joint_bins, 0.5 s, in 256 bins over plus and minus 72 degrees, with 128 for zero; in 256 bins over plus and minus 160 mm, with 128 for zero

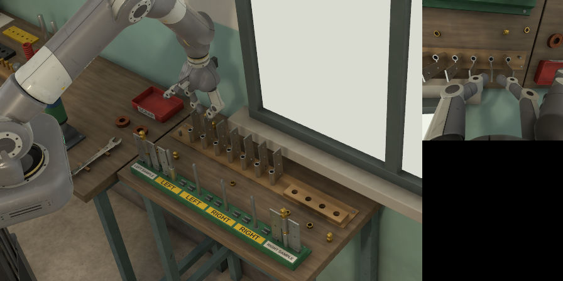R joints -6 54 33 96 -47 47 -79, 549 301 135, -4 6 -100, -51 86 7, 15, tips 0 -20 176, 30 125 157, 0 18 178, -30 124 157. Torso joints 945. Camera 301 -1243 1365, 12 75 -65, 95 -28 -14

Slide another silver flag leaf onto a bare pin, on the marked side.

126 132 125 127 126 123 131 11 128 132 128 128 128 128 128 124 128 128 128 128 128
